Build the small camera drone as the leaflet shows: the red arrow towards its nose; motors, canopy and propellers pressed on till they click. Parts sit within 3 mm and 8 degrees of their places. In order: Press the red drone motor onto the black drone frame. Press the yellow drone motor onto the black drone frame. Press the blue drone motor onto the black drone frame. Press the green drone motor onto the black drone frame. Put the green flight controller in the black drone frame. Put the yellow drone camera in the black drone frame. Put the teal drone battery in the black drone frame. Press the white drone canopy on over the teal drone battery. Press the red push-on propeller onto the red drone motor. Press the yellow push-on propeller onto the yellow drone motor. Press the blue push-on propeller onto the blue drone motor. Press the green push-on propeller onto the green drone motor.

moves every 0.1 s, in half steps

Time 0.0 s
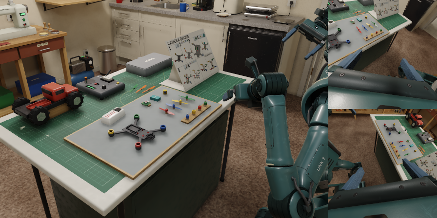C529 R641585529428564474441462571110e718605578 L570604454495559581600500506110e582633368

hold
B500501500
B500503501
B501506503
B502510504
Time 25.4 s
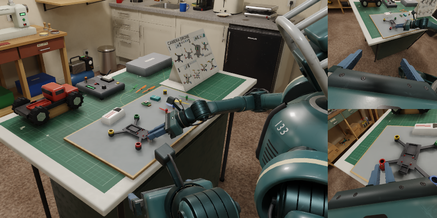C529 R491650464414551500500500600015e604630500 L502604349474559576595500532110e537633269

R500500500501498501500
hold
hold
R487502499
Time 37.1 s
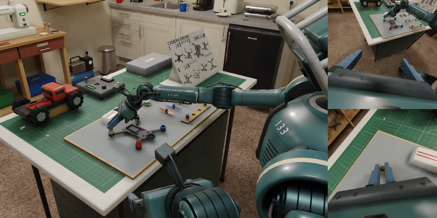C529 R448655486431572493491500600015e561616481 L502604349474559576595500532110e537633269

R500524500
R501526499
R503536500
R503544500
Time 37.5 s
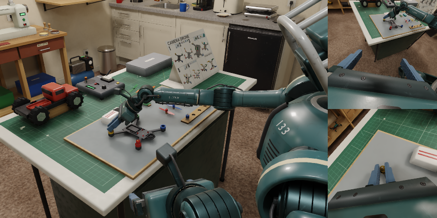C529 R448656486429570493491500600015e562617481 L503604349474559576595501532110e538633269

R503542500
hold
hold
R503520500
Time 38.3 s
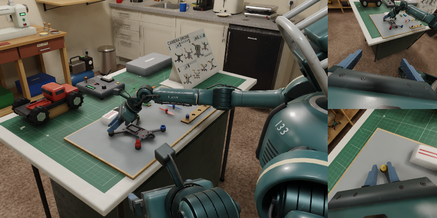C529 R449657486431572493491500600028e561617480 L502604349474559576595500532110e537633269

R500498500
R500488500
R503476500
R514472505
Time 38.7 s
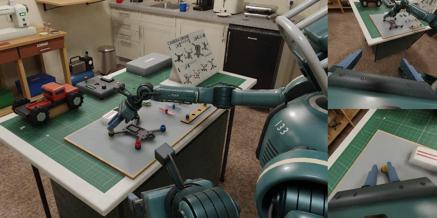C529 R449653486431572493490500600028e562616481 L502604349474559576595500532110e537633269

R530474512
R557480523500508500500
R583488531499518499510
R598494536500526497500
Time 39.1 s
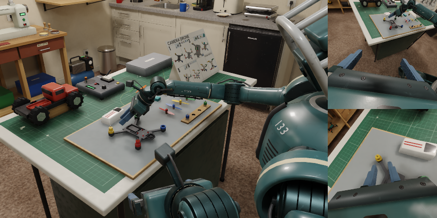C529 R464649492431572500500500600036e574617492 L502604349474559576595500532110e537633269

R600494539500532497500
R603496542498534496500
R606498541498534496500
R606500541497536497500
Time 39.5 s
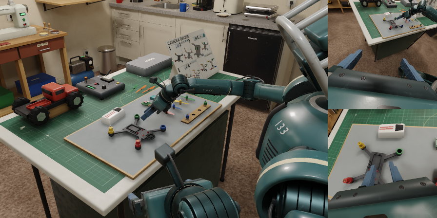C529 R487648500434573517525501597038e594618502 L502604349474559576595500532110e537633269

R605502540497536497500
R605504540498534496500
R606504541498534496500
R608506540500536497500
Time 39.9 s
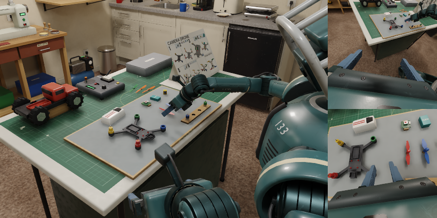C529 R510649509442575532550501587038e613615507 L502604349474559576595500532110e537633269

R606506539500536497500
R595508536498536496500
R580510531498534496500
R559510525498530496500
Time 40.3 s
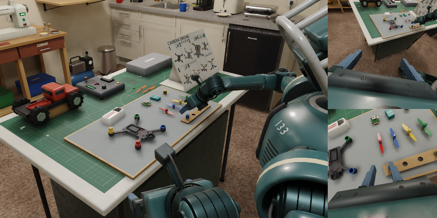C529 R529651516454576545570501571038e628611507 L502604349474559576595500532110e537633269

R539508517500522497500
R520504508500512497500
hold
hold
hold
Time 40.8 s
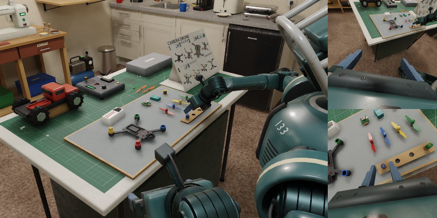C529 R533652518458577548575500566038e630610507 L502604349474559576595500532110e537633269

R496508504
R492518509
R490528510
R490530510
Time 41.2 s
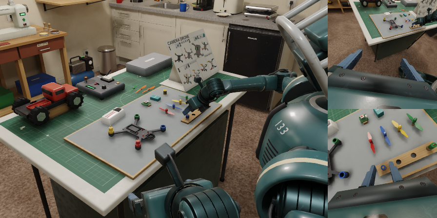C529 R532655519459577548576500566038e629611507 L502604349474559576595500532110e537633269

R492526506e494502500
R497518503
hold
R501504499
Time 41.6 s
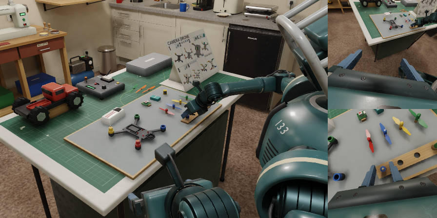C529 R531659520458577548575500566038e628612507 L502604349474559576595500532110e538633269

R500502500501500501462
R500500500
hold
hold
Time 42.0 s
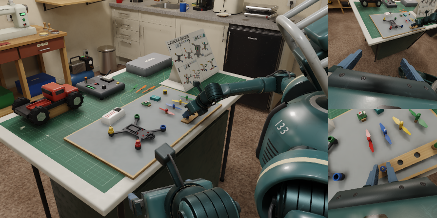C529 R531659520458577549575500566018e628612507 L502604349474559576595500532110e538633269

hold
hold
R500498500
R500486500
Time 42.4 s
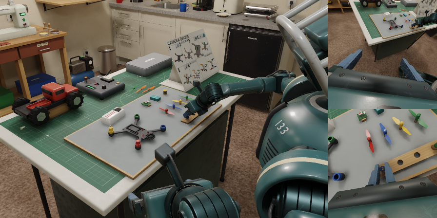C529 R531659520458577548575500566015e628612507 L502604349474559576595500532110e538633269

R499474499
R494466495499496499500
R485464484499490499500
R469464463500484500500
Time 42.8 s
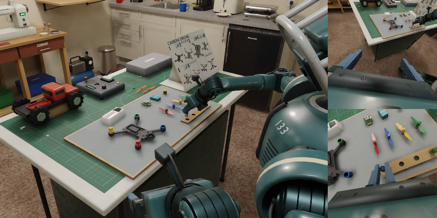C529 R528651517456577546572500569015e627611507 L502604349474559576595500532110e538633269

R453468442500480500500
R439480430500478500500
R438492426500478500500
R444500434500478500500
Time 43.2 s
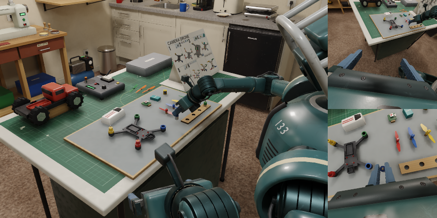C529 R516648502449577538559500580015e616615507 L502604349474559576595500532110e538633269

R453506445499480501500
R466510460499484501500
R479512472500486500500
R491508486
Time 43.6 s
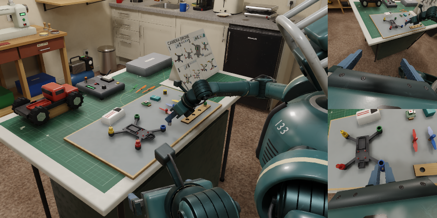C529 R509650494445577532550500587015e609618506 L502604349474559576595500532110e538633269

hold
R500500500
hold
R499500501
R486502506
R474504511e482498499
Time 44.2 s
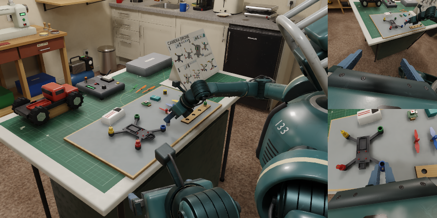C529 R507650495445577532550500587015e608618505 L502604349474559576595500532110e538633269

R471506511
R475506509
R486510506
R496512502
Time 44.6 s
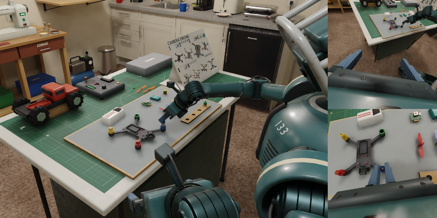C529 R503652497445577532550500587015e604618505 L502604349474559576595500532110e537633269

R500512500
R500510500
hold
R501502501
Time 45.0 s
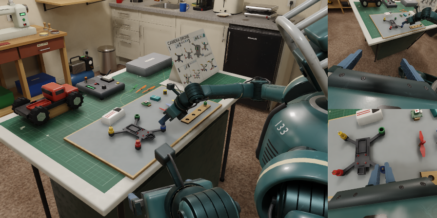C529 R503654497445577532550500587015e604619504 L502604349474559576595500532110e537633269

hold
R500500500
hold
R500508500
R500516500
R500520500
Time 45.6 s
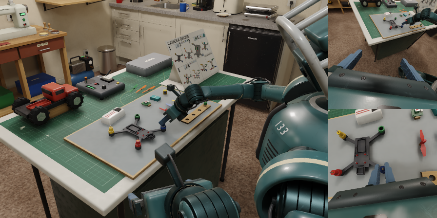C529 R503655497445577532550500587015e604620504 L502604349474559576595500532110e537633269

R500522500
R500526500
R501532501
R501532501
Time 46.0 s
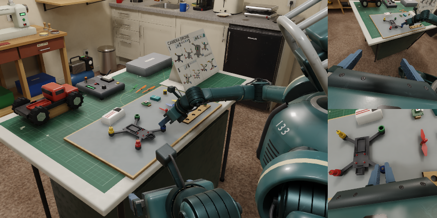C529 R503656497443575532550500587015e605621504 L503604349474559576595500532110e537633269

hold
hold
R501514501
R501504501497500494514
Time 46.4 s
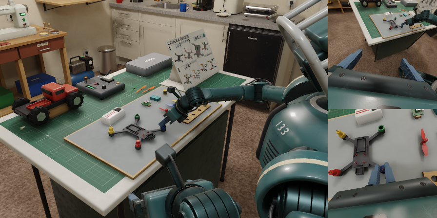C529 R503657497443576532550500587015e605621504 L502604349474559576595500532110e537633269

R500500500
R500500500
hold
R500496500
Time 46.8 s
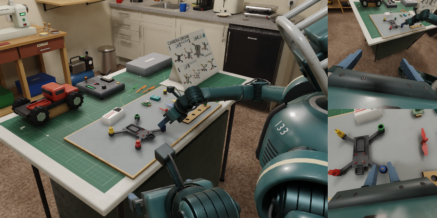C529 R503657497445577532550500587029e604621504 L502604349474559576595500532110e537633269

R500486500
R501476501
R512474511
R525476523
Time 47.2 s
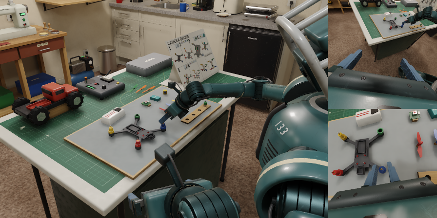C529 R504652499445577532550500587029e605619505 L502604349474559576595500532110e537633269

R544480544501508501500
R559486563503518503509
R571492574503526503500
R576494579503532503500
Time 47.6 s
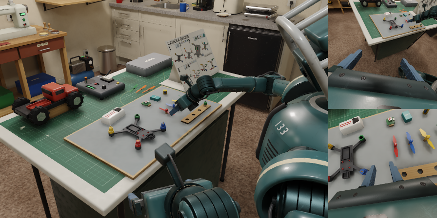C529 R518649513449575541562500578038e618614507 L502604349474559576595500532110e537633269

R579496579504534501500
R579498579504534501500e558466502
R578500578503534503500
R578500581504536504500
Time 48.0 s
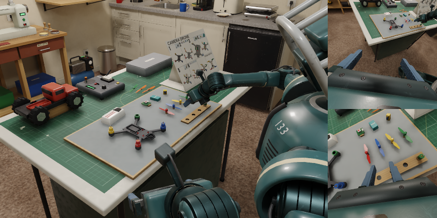C529 R535649530460573555580499560038e631608508 L502604349474559576595500532110e537633269

R578502578506536503500
R578504575504534501500
R570506568503534503500
R557508556503534503500
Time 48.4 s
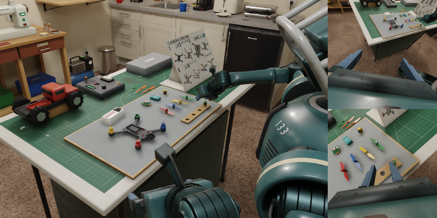C529 R551650546474571566593500536038e640603506 L502604349474559576595500532110e537633269

R544508541504528501500
R528506526504522501500
R515504514
R503502503500504500500
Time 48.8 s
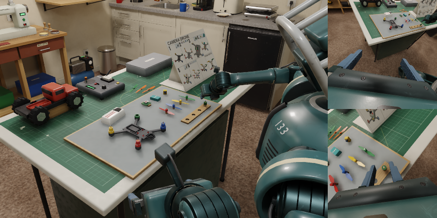C529 R557651551483569570597500524038e641603506 L502604349474559576595500532110e537633269

hold
hold
hold
R499508504
R499518510
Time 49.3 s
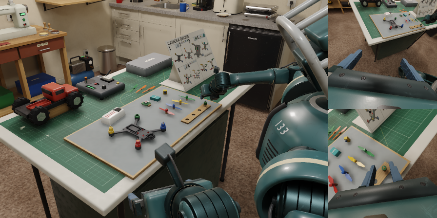C529 R556652551483569570597500523038e640603506 L502604349474559576595500532110e537633269

R498528511
R499532510
R499526507
R500518503
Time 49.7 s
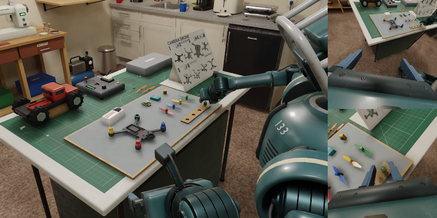C529 R556658553483569570597500523038e639605506 L502604349474559576595500532110e537633269

R500510500
hold
hold
R500500500500500500462
hold
